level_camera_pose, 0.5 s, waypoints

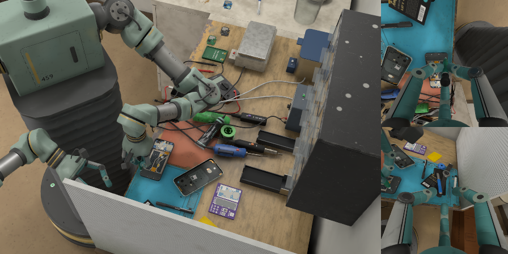R -250 1118 552, 78 50 -38, -51 15 -85, 36, tips 0 -26 146, 23 13 147, -22 12 146. L -147 1161 683, 0 100 0, -98 0 -19, 6, tips 0 14 146, 9 -5 147, -8 -3 146. Base. Camera 1259, 1 82 58, 100 -1 0
R438779388578550462449515415036t500500500i500500500m500500500 L463790421500600500402500481006t500500500i500500500m500500500 B500500500

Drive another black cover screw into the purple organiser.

Rt500501500i499500499 L463791421500600500402500481018t501472482i478521480m517516486
